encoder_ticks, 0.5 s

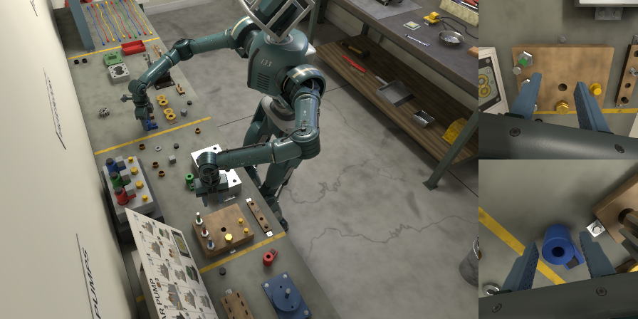R joints 71 32 -80 63 -104 83 -121, 575 -243 34, 0 0 -100, -47 -88 0, 52. L joints 109 58 -120 86 102 -77 -79, 497 379 144, -1 -1 -100, -97 23 1, 42. Torso joints 443. Base. Camera 729 1041 1160, -30 -59 -75, -90 44 1
2861,2413,1135,2767,867,2992,667,52,3286,2704,680,3022,3208,1166,1144,42,443,0,0,2048

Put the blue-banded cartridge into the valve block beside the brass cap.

2863,2414,1136,2768,867,2994,667,52,3198,2619,670,2667,3294,1177,1488,42,442,0,0,2048
